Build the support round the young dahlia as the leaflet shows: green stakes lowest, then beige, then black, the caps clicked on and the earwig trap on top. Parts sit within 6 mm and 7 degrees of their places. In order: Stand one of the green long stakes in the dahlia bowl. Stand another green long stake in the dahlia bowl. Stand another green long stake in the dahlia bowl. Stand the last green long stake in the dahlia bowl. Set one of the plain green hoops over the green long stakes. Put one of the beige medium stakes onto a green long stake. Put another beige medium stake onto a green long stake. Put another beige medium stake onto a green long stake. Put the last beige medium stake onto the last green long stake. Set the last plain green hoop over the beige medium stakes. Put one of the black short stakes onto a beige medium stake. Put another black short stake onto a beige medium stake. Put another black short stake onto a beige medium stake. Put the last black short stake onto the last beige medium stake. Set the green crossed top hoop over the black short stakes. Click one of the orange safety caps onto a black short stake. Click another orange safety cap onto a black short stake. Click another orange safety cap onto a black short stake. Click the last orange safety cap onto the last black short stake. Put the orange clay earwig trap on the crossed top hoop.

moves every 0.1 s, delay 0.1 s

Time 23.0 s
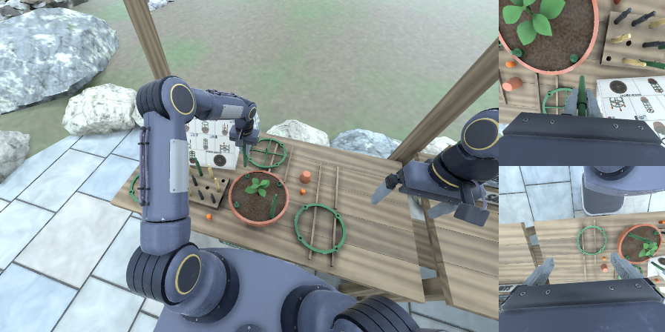C555 R587607299500600500404500529110e585537221 L499668391500600500404500529015e459566339

L546479475
L541479467
L537480461e515485486
L533483461
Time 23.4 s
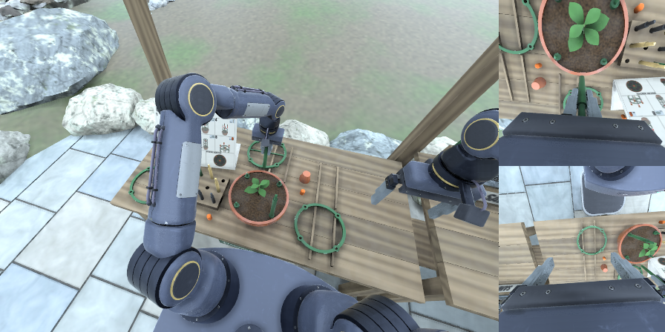C555 R587607299500600500404500529110e585537221 L520659381500600501404500529015e470561334

L529488465
L520499475
L511509486
L504513493
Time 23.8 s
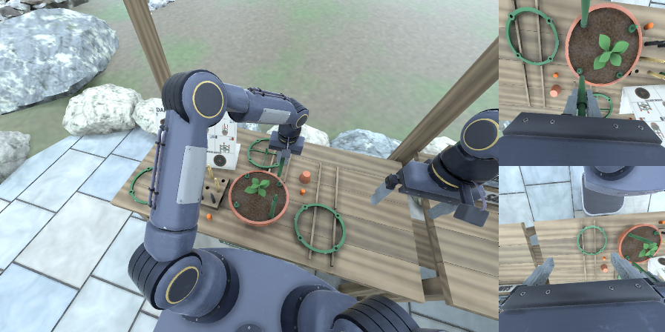C555 R587607299500600500404500529110e585537222 L532655367500600501404500528015e476556329

L500513497
L499507499
hold
hold
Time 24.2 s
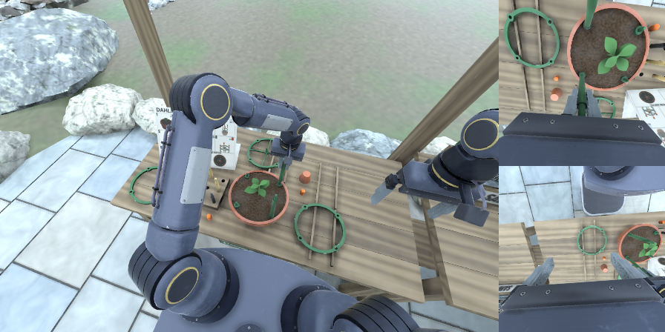C555 R587607299500600500404500529110e585537221 L534660365500600500404500529015e478558330

hold
hold
L498499500
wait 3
L499501500
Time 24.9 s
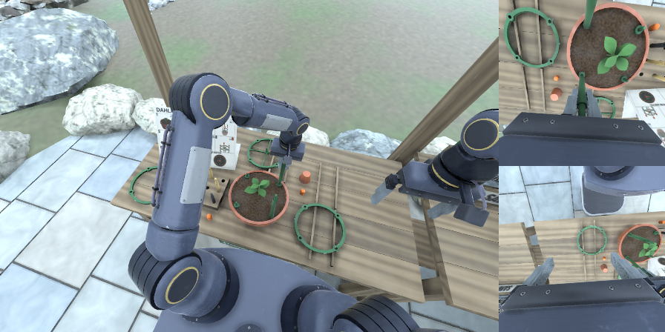C555 R587607299500600500404500529110e585537221 L533660365500600500404500529015e478558330

L499503500
L498504499
L498505499
L499505499
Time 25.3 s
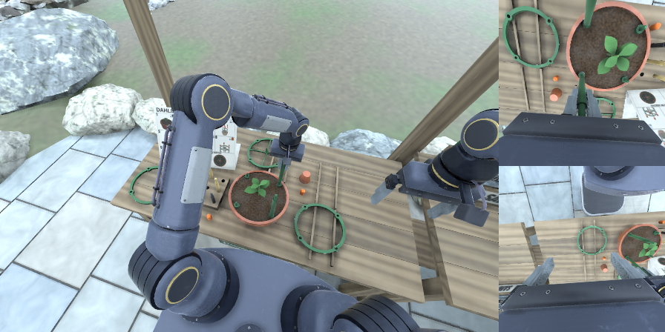C555 R587607299500600500404500529110e585537221 L533662365500600500404500529015e478559331

L499504499
L499503499
L499504500
L499504500
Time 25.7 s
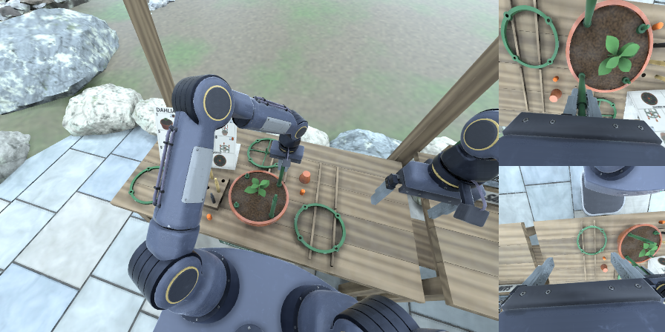C555 R587607299500600500404500529110e585537221 L533664365500600500404500529015e478560331

L499504500
L499504499
L499505499
L499505500
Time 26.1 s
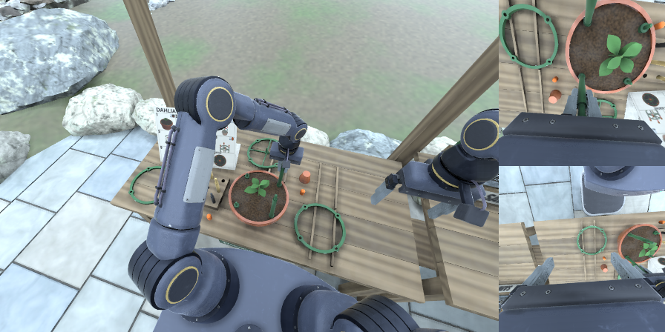C555 R587607299500600500404500529110e585537221 L533666365500600500404500529015e479561332

L499504500
L499503500
L499502499
hold
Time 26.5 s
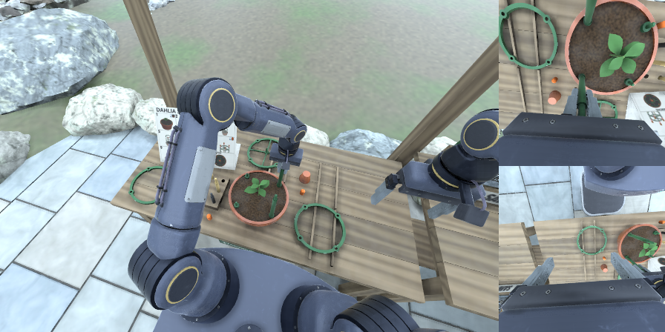C555 R587607299500600500404500529110e585537221 L533668365500600500404500529015e480562333

hold
L499501500500500500521
hold
hold
hold
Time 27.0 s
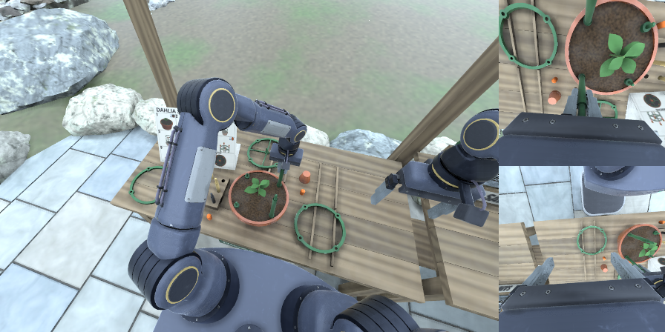C555 R587607299500600500404500529110e585537222 L533668365500600500404500529017e480562333

hold
hold
hold
L499499499
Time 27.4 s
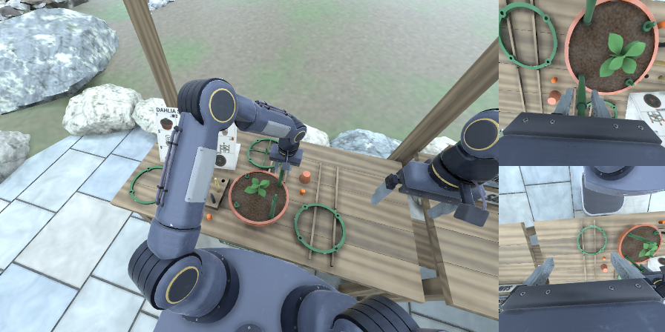C555 R587607299500600500404500529110e585537221 L533668365500600500404500529036e480562333

hold
hold
L499486499
L499471499
L499458499
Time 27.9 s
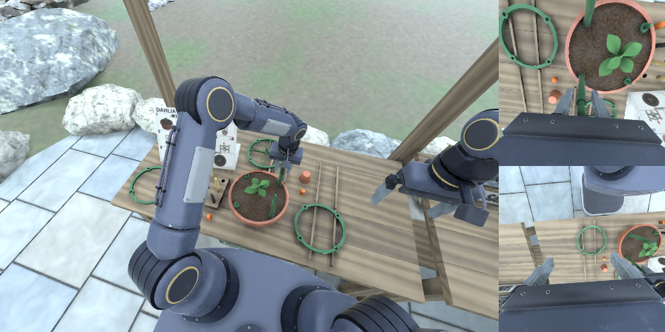C555 R587607299500600500404500529110e585537221 L533666365500600500404500529036e479561332

L497452500
L489459503
L477471506
L461488510
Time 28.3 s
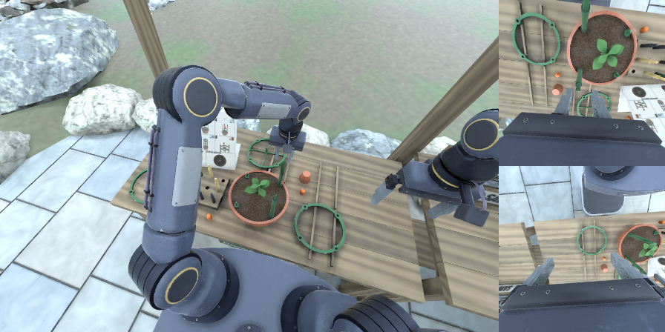C555 R587607299500600500404500529110e585537221 L530646366500600500404500529036e473553327

L449502514e467496500
L444511515e467499502
L444515515e470501502
L445516515
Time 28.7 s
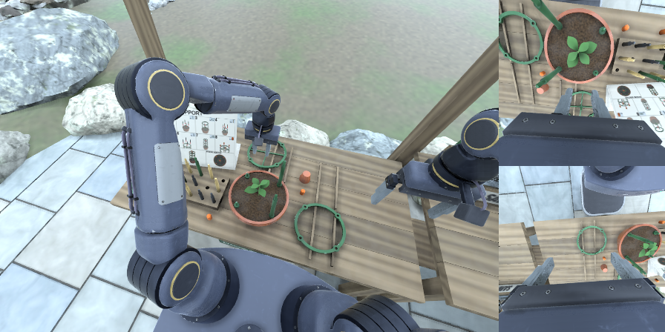C555 R587607299500600500404500529110e585537221 L508648373500600500404500529036e460550326

L445517515
L443517515
L445517515
L444518515
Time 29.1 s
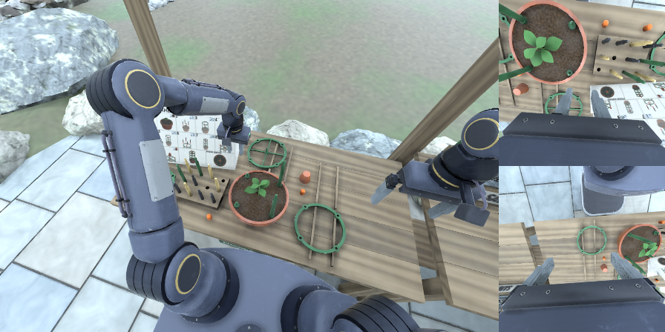C555 R587607299500600500404500529110e585537221 L484655380500600500404500529036e448551327

L445517515
L445516515
L445517515
L446519515
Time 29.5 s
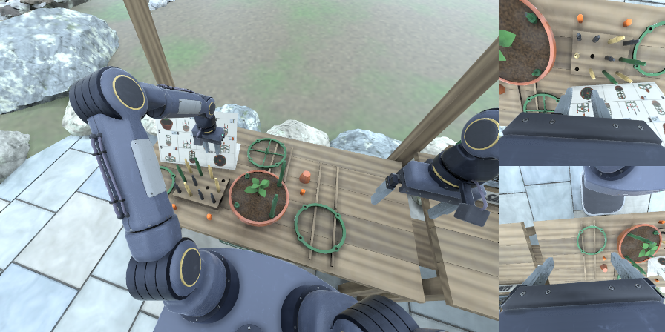C555 R587607299500600500404500529110e585537221 L463662386500600500404500529036e438556329

L451519513
L463520509
L478521505
L491519502e493514508
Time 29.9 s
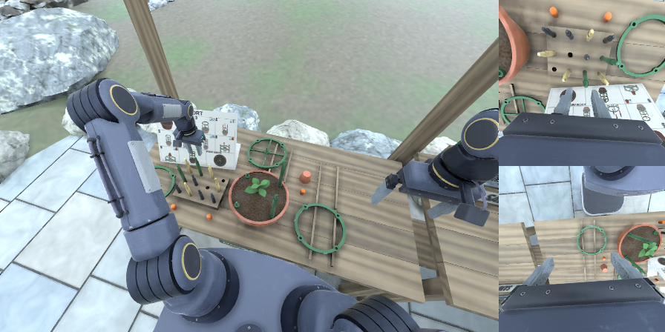C555 R587607299500600500404500529110e585537221 L441672393500600500404501529036e430563332

L498514501
L500507499
hold
L500499499
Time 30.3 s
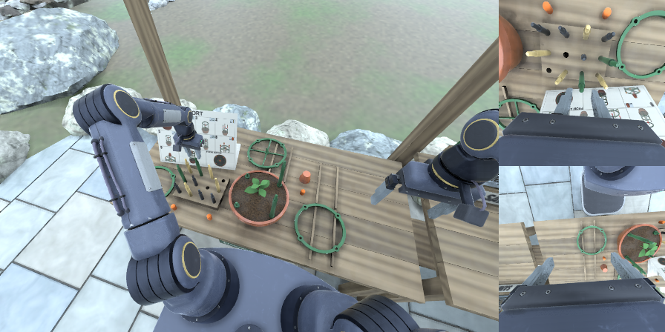C555 R587607299500600500404500529110e585537221 L439678393500600500404500529036e428568335

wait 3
L501499499
hold
L501499498
hold
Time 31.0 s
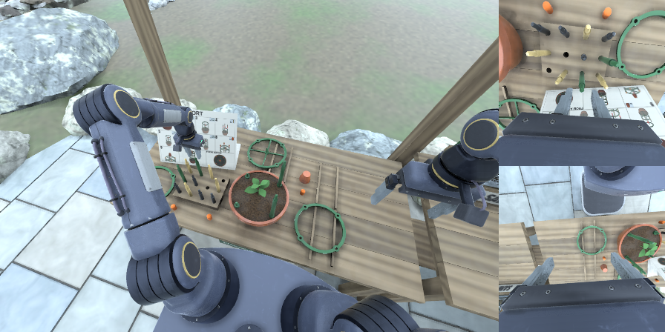C555 R587607299500600500404500529110e585537221 L439678393500600500404500529036e428568335

hold
hold
L500509499
L500521499
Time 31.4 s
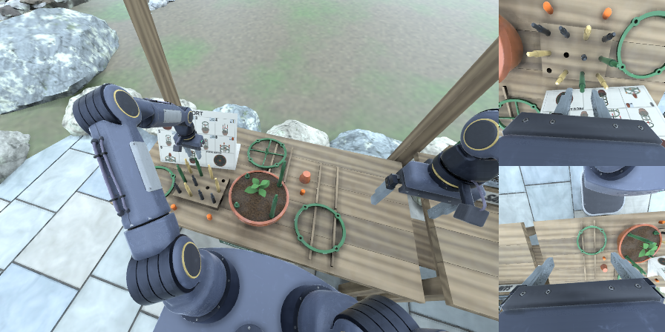C555 R587607299500600500404500529110e585537221 L440678393500600500404500529036e429568335

L500529500
L500531500
L500527499
L500520499
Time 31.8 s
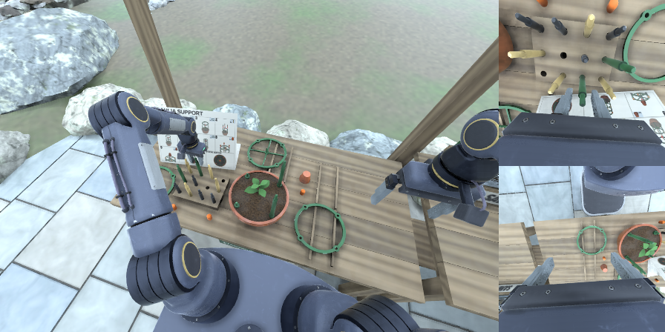C555 R587607299500600500404500529110e585537221 L440692393500600500404500529036e429575339

L500515499
L500511499
L500506499
hold
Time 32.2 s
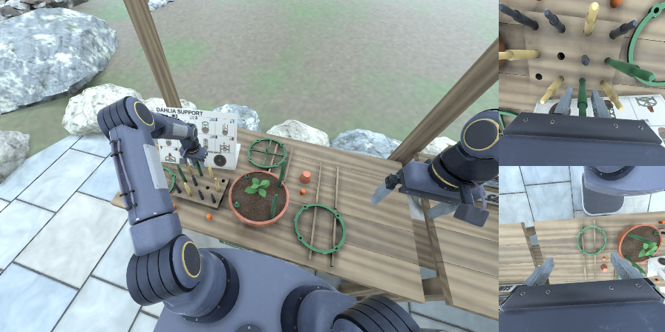C555 R587607299500600500404500529110e585537221 L440698393500600500404500529036e429580342

hold
L501499499500500500464
hold
L500499499
hold
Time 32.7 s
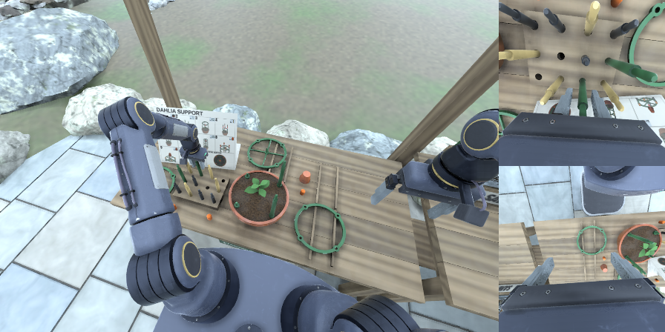C555 R587607299500600500404500529110e585537221 L440698393500600500404500528036e429581342

hold
hold
hold
hold
L500486499
